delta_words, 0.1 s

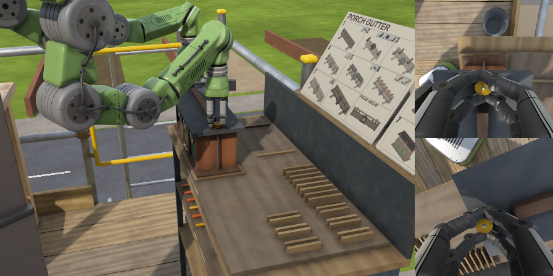R 19 492 1136, 0 100 0, 9 0 100, 0, tips 19 -5 146, 18 3 145, -18 6 147, -18 -2 143. L -74 492 1519, -1 100 0, 98 1 22, 0, tips 18 0 143, 18 -8 147, -18 -2 145, -18 6 146. Base. Camera 685, -1 43 90, 100 2 0

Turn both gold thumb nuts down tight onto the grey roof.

R right 0 cw 31t499540467i500452450m500448447r500546452 L right 0 cw 30t500467471i500551449m500547450r500449448 B500500500
